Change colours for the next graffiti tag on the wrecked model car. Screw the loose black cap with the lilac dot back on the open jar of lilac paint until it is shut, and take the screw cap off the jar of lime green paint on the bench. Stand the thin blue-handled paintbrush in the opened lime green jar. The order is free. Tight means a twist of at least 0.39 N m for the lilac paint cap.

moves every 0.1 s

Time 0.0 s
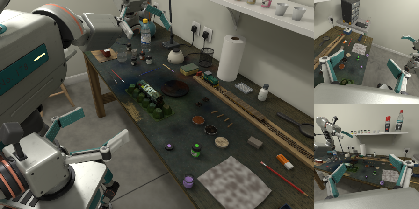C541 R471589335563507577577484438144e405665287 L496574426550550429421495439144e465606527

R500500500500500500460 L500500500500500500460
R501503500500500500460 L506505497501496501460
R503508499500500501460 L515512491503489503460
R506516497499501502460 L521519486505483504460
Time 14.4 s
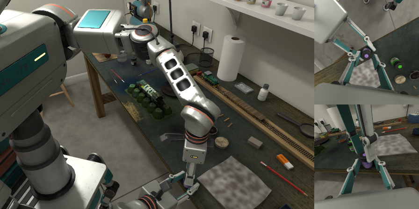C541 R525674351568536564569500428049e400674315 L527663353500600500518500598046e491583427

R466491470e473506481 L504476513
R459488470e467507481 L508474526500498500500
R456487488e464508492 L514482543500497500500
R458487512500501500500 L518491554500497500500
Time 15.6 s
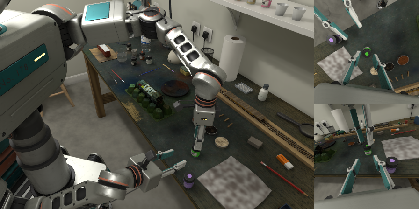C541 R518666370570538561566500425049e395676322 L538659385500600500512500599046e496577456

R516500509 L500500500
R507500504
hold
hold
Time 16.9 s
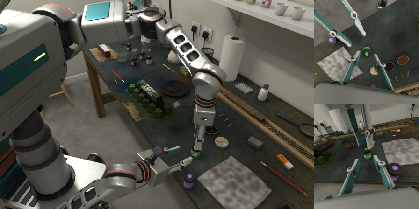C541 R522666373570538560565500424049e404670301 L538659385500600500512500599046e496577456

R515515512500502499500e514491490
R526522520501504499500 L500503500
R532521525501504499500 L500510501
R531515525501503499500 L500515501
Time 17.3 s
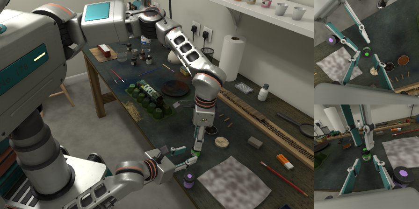C541 R529672379573537558562500422046e409668302 L538660385500600500512500599046e496578456

R525508519500502499500 L500515501
R516504513 L500511500
R508502506 L500505500
R503501502
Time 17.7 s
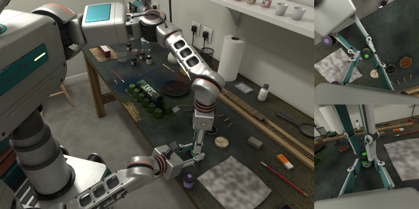C541 R536675384574536557561500421046e414667309 L538664385500600500512500599046e496580456

hold
hold
R500500500500500500460 L500500500500500500460
R500500500500500500460 L500500500500500500460
R500500500500500500460 L500500500500500500460
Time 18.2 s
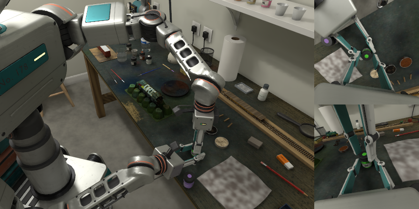C541 R536675384574536557561500421046e414667309 L538664385500600500512500599042e497581456

L500500500500500500460
L500500500500500500490
L500500500500500500490
R500500500500500500490 L500501500500500500490
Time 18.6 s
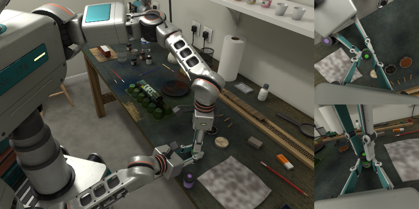C541 R536675384574536557561500421033e414667309 L538664385500600500512500599034e497580456

R500500500500500500490
R500500500500500500490
L500504500
L500506500500491500500
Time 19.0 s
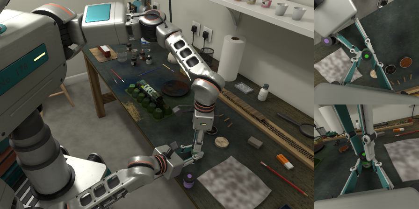C541 R536675384574536557561500421033e414667309 L538664385500600500512500599034e496581456

L500506500500470500500
L500506500500450500500e501512503
L500506500500437500500
L500505500500439500500
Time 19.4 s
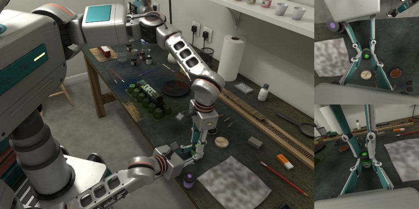C541 R536675384574536558562500421033e414667309 L538664385500600500464500593034e497583456

L500502500500453500500
L500500501500462500500
L500500501500457500500
L500499501500448500500
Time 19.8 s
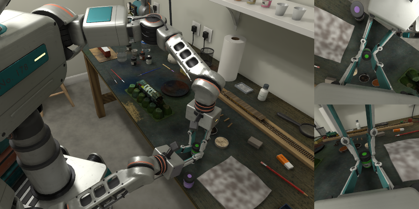C541 R536675384574536557561500421033e414667309 L538664385500600500419500559034e497584457

L500499500500442500500
L500499500500440500500
L500499500500440500500
L500500500500440500500
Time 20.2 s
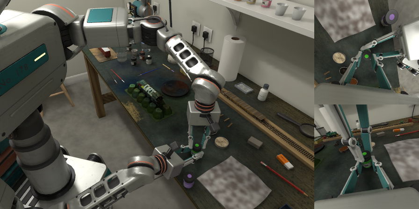C541 R536674384574536557561500421033e414667309 L538664385500600499401500490034e497586458

L500500500501440500500
L500499500501440500500
L500499500501440500500e499511502
L499499500500440500500
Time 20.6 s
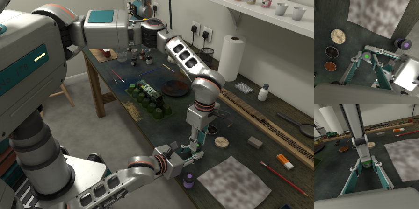C541 R536674384574536557561500421033e414667309 L538663385500600500434500425034e497589459

L500500500500440500500
L500499500501440500500
L500499500501440500500
L500499500500440500500
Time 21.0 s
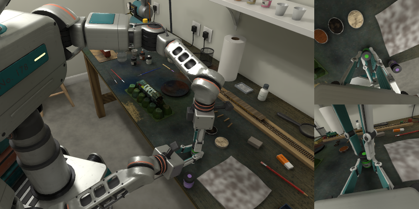C541 R536674384574536557561500421033e414667309 L538663385500600500504500400034e497593459

L500499500500440500500
L499499500500440501500
L499499500500440501500
L499499500500440501500
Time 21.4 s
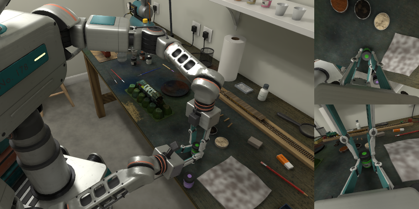C541 R536674384574536557561500421033e414667309 L538663385500600500571499429034e496596459

L500499500500440501500
L500499500500440501500e498515497
L500499500500440501500
L500497500500448500500
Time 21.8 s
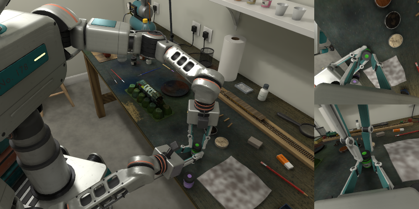C541 R536675384574536557561500421033e414667309 L538663385500600500600500497034e496601458

L500495500500467500500
L500493500
L500492500
L500492500
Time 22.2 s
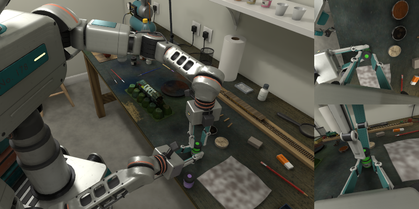C541 R536675384574536557561500421033e414667309 L538661385500600500597500526034e496602458

L500495500
hold
hold
hold
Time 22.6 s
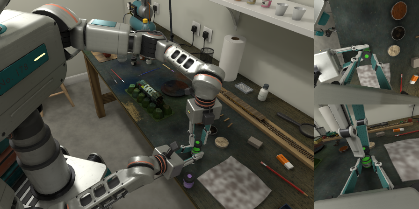C541 R536675384574536557561500421033e414667309 L538659385500600500597500525034e496601458

R500500500500500500514 L496495508
R498499499 L491491516
R489494492 L487490525
R478488483499500501500 L484493530500499501500
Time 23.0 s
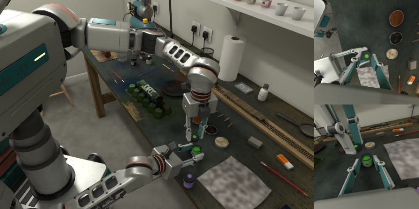C541 R534673383574536557561500421047e413667308 L535657391501600499597499525034e496600464

R467483473498497502500 L483495533
R460479468496495504500 L483497534
R458476464496493505500 L483498534501500501500
R457474464495493506500 L482500533
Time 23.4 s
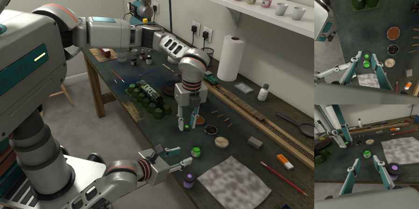C541 R520666371569542559565499424047e407667294 L528655403501600500597499526034e494601478

R458473463495493506500 L484500530
R459473463495492506500 L486500526
R460473462495492506500 L490500519
R460473461495492506500 L493500513
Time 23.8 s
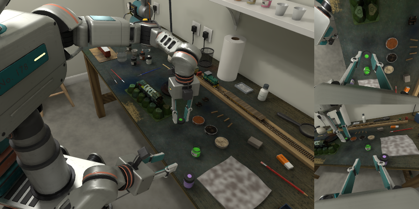C541 R506656357561550561571499430047e404659275 L523655412500600500597500526034e491601489

R461473462 L496500507
R464474465
R472480473e479487475
R481486481
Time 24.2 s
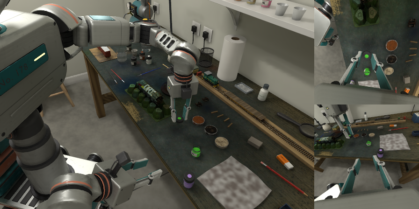C541 R494648346558553562573499432047e396652261 L523655413500600500597500526034e491601490

R490493490
hold
L500500500
hold
hold
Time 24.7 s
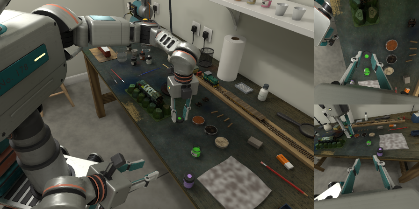C541 R492646344557553563574500432047e394651259 L523655413500600500597500526034e491601490

R500503500e501498497 L500504500
R500511500500500501500e502500491 L500512500500500501500e502510501
R500522500e503505486 L500523500e504520501
R500531500e503512485 L500531500e506527502
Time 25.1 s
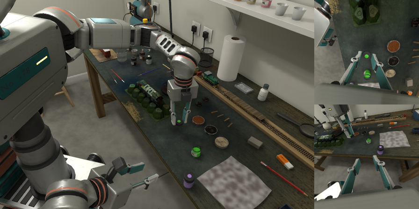C541 R492652344557554562574500432047e394651256 L523661413499600500597501526034e491604490

R500533500500500501500e503517486 L500533500500500501500e508530503
R500529500e504519488 L500529500e509529503
R500521500e507518489 L500521500500500500500e509525503
R501510500500499499500e509514490 L501510500500500499500e509518504
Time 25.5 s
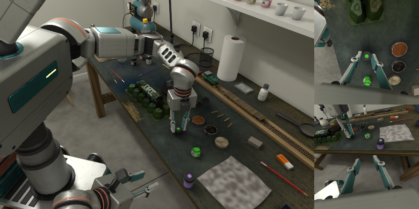C541 R492662344557554562574501432047e396657251 L523671413499600500597501526034e494615491

R500501500500499498500e507507492 L501501500
Re503501496 L501497500500500499500
R500498500 L500498500
hold
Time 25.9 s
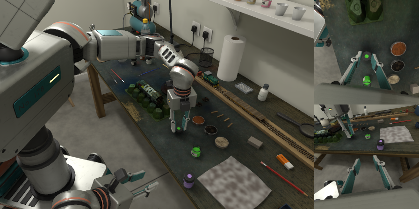C541 R492661344557553563574499433047e398659249 L523670413500600500597500526034e496617492

hold
hold
L500506500
L500511500
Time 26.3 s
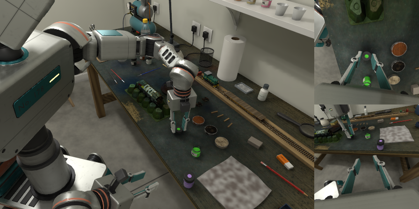C541 R492661344557553563574500433047e398659250 L523671413500600500597500526034e496617492

L500513500
L500511500
hold
hold
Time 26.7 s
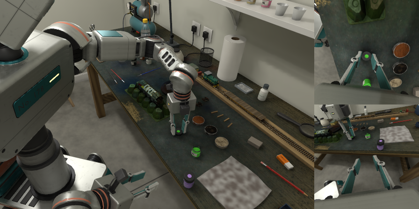C541 R492661344557553563574500433047e398659250 L523674413500600500597500526034e496619492

R500501500
hold
hold
L500503500500500500516
hold
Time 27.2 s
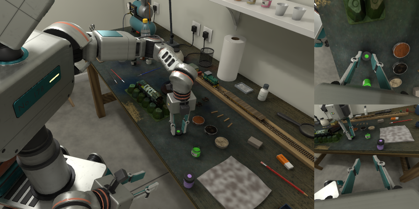C541 R492661344557553563574500433047e398659250 L523674413500600500597500526036e496619492

hold
hold
L500496500
L500481501
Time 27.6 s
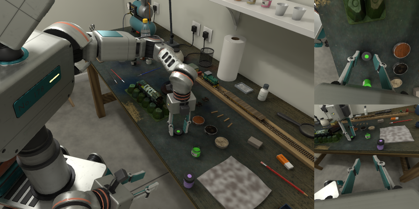C541 R492661344557553563574500433047e398659250 L523674413500600500597500526050e496619492

L500463502
L500448506500501500500
L499443513499502500500
L499449526498507500500
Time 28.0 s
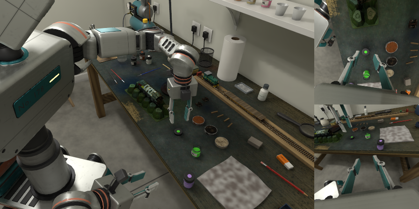C541 R492661344557553563574500433047e398659250 L523656416501600499597499525050e496610494

L499458540497512500500
L498473552497515500500
L498485559496516500500
L498495562496516500500
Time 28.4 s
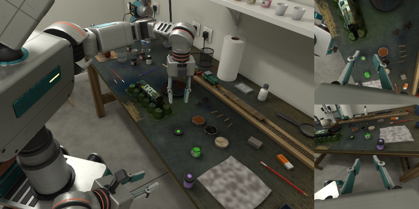C541 R492661344557553563574500433047e398659249 L522647435501600495600499506050e488603509

L499498563496516501470
L499500563497516501500
L498500563497515501500
L497500563497515501500
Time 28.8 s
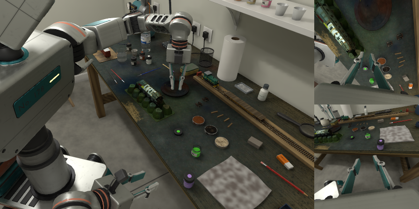C541 R492661344557553563574500433047e398659250 L522647458499599490599500486020e473603526

L495500564496516501500
L493500563496516501500
L492500563496516501500
L491500563497516501500
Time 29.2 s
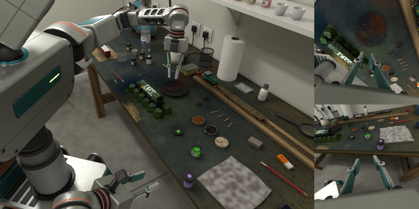C541 R492661344557553563574500433047e398659250 L519646481495599485594500467020e458602538

L490500563497516501500
L488500562497516502500
L487500562497516502500
L487501562497516502500
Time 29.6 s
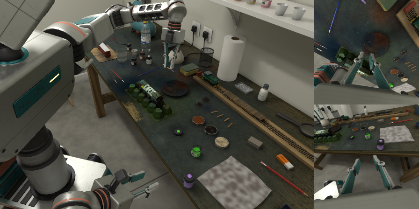C541 R492661344557553563574500433047e398659250 L515646503490598481586499449020e445602544

L487501562498516503500
L487500562498517503500
L488500562498517503500
L487501562498516503500
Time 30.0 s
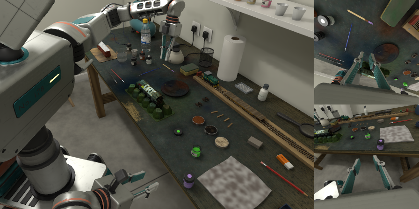C541 R492661344557553563574500433047e398659250 L510646526483597480574499433020e439601546

L487503562498516503500
L488509561498515503500
L489516556499514503500
L492524540500509502500
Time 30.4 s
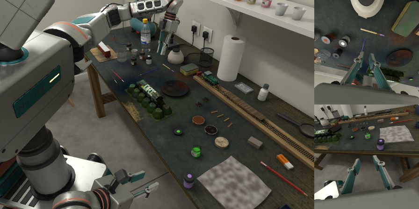C541 R492661344557553563574500433047e398659250 L505650547476595480561499421020e439601546

L496527521
L500520507
hold
hold
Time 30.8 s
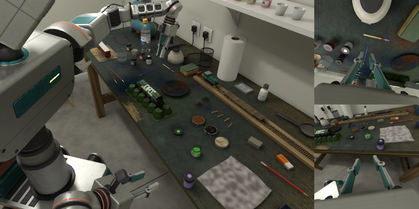C541 R492661344557553563574500433047e398659250 L505656551475595482559500419020e439602546

L500500500
hold
L499503499
L492515494
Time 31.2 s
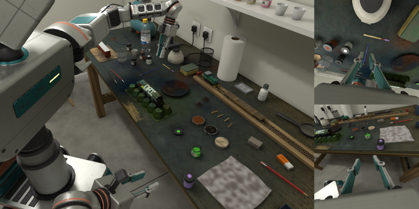C541 R492661344557553563574500433047e398659250 L504657550475595482559500419020e438602546

Re500500500 L484528488e480502505
L481538485e477504507
L484540486
L489534491
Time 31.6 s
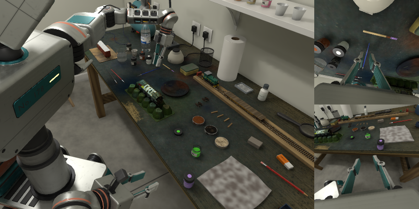C541 R492661344557553563574500433047e398659249 L499670546475595482559501419020e432603548

L494524495
L498513498
hold
hold
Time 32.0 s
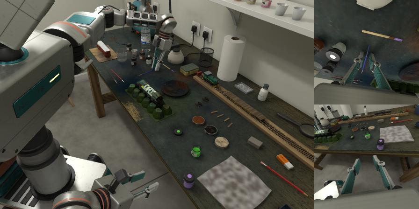C541 R492661344557553563574500433047e398659250 L498675545475595482559500419020e430603548

hold
L500500500500501500480
hold
L500500500500500500500
hold
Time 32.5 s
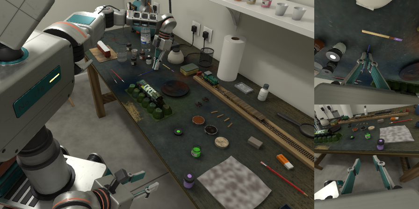C541 R492661344557553563574500433047e398659250 L498675545475595482559500419003e430603548

hold
hold
L500490500
L500471500
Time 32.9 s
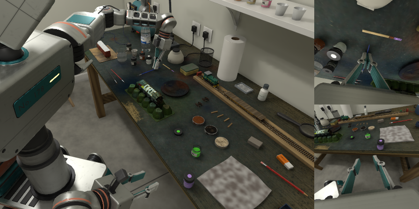C541 R492661344557553563574500433047e398659250 L498673545475595482559500419002e430603548

L501452498498502500500
L502441494494506500500
L501440485491509500500
L498443473488511499500
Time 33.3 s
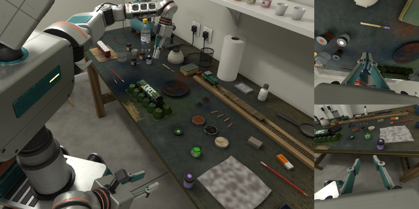C541 R492661344557553563574500433047e398659250 L498652542475594477553493415002e431601548

L492454460487511498500
L485469449487511497500
L482483441487511497500
L484492437486510496500
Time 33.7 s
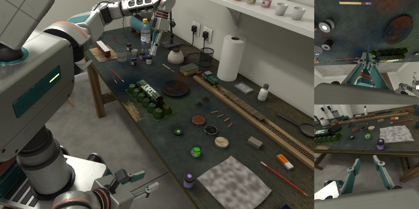C541 R492661344557553563574500433047e398659250 L493642524475591467540479411002e428600549

L491496434486510494500
L499497433486509493500
L508496433486509492500
L516494434487508491500
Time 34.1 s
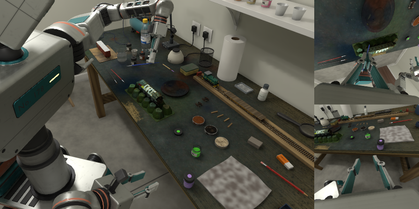C541 R492661344557553563574500433047e398659250 L494640500478587456527462411002e427601549

L522492436487508489500
L525490437487508488500
L527488438487507487500
L528487438488507486500
